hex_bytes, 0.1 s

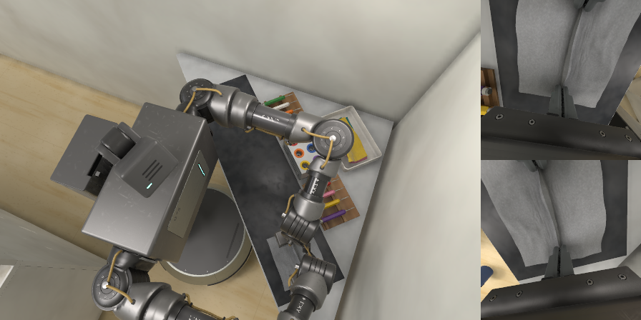R 151 1136 10, 0 100 -1, 95 0 31, 2. L 110 1135 137, 0 100 0, -95 0 -31, 2. Base. Camera 1969, -5 93 35, 100 6 0

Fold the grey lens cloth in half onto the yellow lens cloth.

8017FF7A1800800800F5B8027FE7A5800800800F54800800800
